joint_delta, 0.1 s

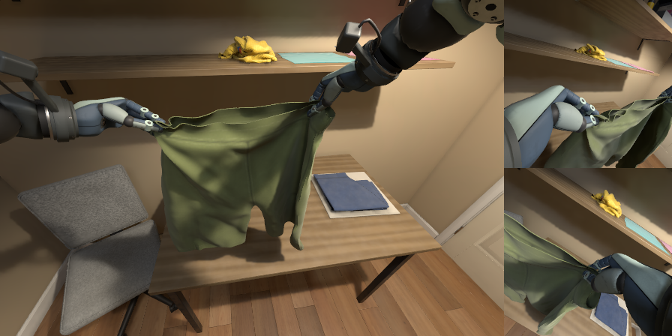R joints 162 33 61 84 69 -38 -24, 482 -162 1361, 1 34 -94, 100 -1 0, 0, tips 19 56 96, 17 69 108, 4 34 103, -11 56 102. L joints 148 63 72 107 36 -25 11, 477 140 1363, 1 -91 -42, -100 0 -1, 0, tips 9 -33 105, 18 -41 105, 3 -43 107, -11 -39 102. Torso joints 768. Base. Head -5 38. Camera 140 -7 1514, 78 -7 -62, -8 -100 0

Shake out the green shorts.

R501500500500500500500500t497509494i500495500m500494496 L501500500500501499500500t508467482i497520490m501513493r500500500 B500500500
